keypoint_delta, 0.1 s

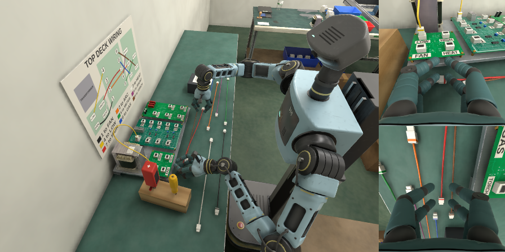R 67 769 858, 0 100 -1, -98 0 21, 25, tips 19 -21 131, 19 21 131, -19 21 131, -19 -21 131. L -47 784 497, -86 42 29, 32 0 95, 7, tips 18 12 131, 19 -12 131, -19 -12 131, -19 13 131. Base. Camera 822, 0 73 68, 100 0 0

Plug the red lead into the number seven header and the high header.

R500500500504500499496500501t500499500i500501500r500500500 L508500495494501486499501494t500500500i500500500m500500500r500499500 B500500500
